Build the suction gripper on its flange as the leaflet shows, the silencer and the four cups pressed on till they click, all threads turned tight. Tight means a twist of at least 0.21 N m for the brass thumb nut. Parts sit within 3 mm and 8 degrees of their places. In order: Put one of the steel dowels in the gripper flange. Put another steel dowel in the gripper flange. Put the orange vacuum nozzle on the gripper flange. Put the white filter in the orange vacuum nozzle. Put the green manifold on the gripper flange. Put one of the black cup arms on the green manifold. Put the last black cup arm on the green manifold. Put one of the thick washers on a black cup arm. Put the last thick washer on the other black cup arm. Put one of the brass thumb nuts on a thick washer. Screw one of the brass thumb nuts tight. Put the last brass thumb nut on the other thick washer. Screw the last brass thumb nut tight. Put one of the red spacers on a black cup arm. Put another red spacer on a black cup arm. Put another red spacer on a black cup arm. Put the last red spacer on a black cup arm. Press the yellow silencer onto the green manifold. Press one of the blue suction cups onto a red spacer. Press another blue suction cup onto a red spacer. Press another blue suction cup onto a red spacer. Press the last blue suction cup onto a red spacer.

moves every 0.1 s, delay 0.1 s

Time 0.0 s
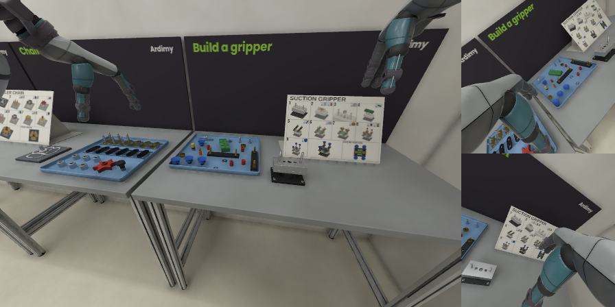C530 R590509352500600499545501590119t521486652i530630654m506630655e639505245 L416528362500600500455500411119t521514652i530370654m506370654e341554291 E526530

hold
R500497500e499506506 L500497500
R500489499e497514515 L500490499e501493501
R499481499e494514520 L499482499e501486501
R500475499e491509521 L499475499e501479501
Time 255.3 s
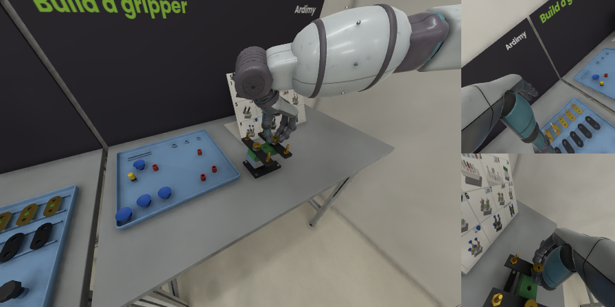C542 R540578360503600501597496526018t519539653i534578654m509577655e618501323 L347522278500600500525500403119t521514652i530370654m506370654e338549176 E485542

R500499502500507499500
Rt506517495i499494498
hold
Rt505515496i499495498m500493497
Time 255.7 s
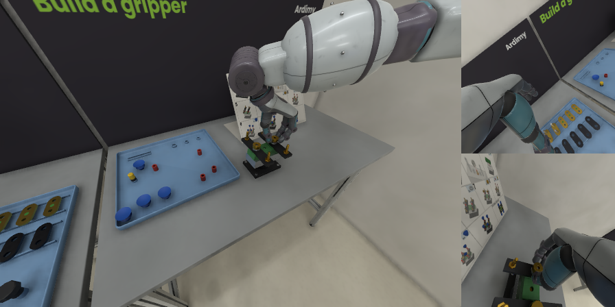C542 R540578360504600501598496520018t520538653i534577654m509577655e615498323 L347522278500600500525500403119t521514652i530370654m506370654e338549176 E485542

R500500502500499500500t502506498i500498499m500497499
R501500502500497500500t499500500i500500501m500501500
R501499501500491500500t499500500i500501500
R500500501500483500500t499500500m500501500
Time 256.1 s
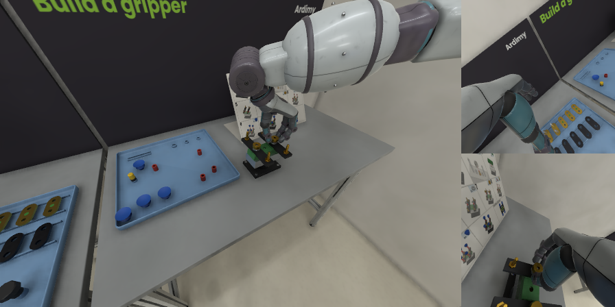C542 R540578360504600501597496526022t519536653i534578655m509578655e616498322 L347522278500600500525500403119t521514652i530370654m506370654e338549176 E485542

R500500500500472500500i500501500m500501500
R501500499500462500500t500499500i500503500m500502500e530504481
R501500498501455500500t501496499i500505500m500506499
R501500498501452501500t502496499i500504500e549515466
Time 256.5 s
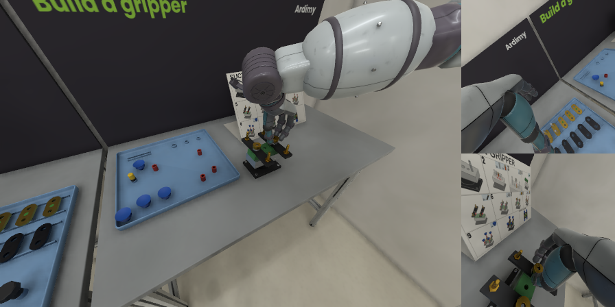C542 R540579360503600503564496577028t519534653i534582654m509582654e628501315 L347522278500600500525500403119t521514652i530370654m506370654e338549176 E485542

R502500498501450501500t502497500i500502500m500503500
R502499498501449501500t501499500e556530454
R502499499501452501500
R502500499500455502500t500501500
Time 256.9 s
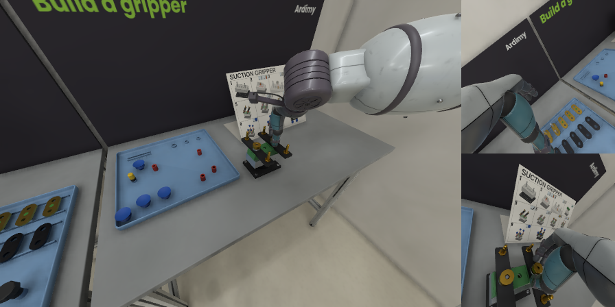C542 R540578360502600504506496600031t521532653i534583654m509584655e649511299 L347522278500600500525500403119t521514652i530370654m506370654e338549176 E485542

R502500500500458502500
R502500501501461502500
R502500501500463502500e519529477
R501500501500465502500
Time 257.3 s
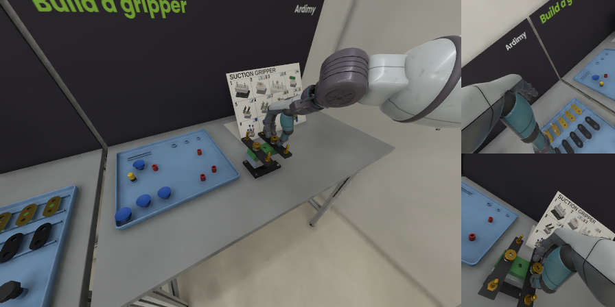C542 R541578360499600504449496586031t521533653i534583654m509584655e660523287 L347522278500600500525500403119t521514652i530370654m506370654e338549176 E485542

R501500502500466502500
R501500502500466501500
R501501501499466501500e499508504
R500500501499466501500
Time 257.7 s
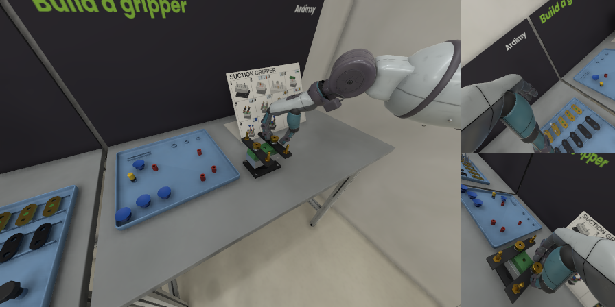C542 R541578360497600503413496550030t521533653i534583654m509584655e661528285 L347522278500600500525500403119t521514652i530370654m506370654e338549176 E485542

R500501502499466501500
R500500502499468500500
R500500501499472500500
R499500500499481500500e490495514
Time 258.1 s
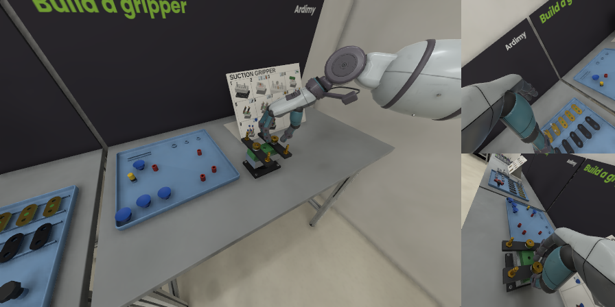C542 R541579360495600501400495502030t521533653i534583654m509584655e657528291 L347522278500600500525500403119t521514652i530370654m506370654e338549176 E485542

hold
hold
R500500500499500500500
R500500500
